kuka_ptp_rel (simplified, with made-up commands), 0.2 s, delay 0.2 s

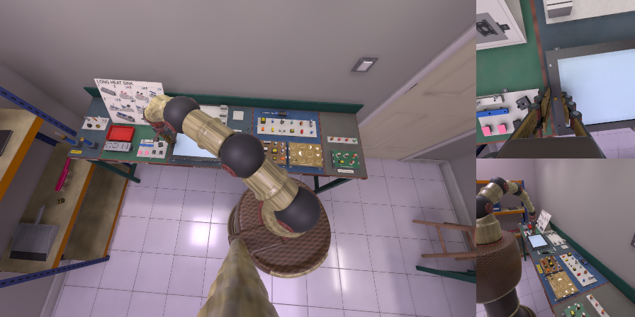R joints -36 63 23 51 0 43 61, 634 437 40, 0 0 -100, -43 -90 0, 23. Torso joints 423. Base. Camera 34 183 1053, 34 -10 -93, -27 -96 1

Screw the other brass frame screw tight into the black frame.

PTP_REL {A1 -0.39, A2 0.09, A3 -0.04, A4 -0.12, A5 -0.57, A6 -0.02, A7 -24.37}
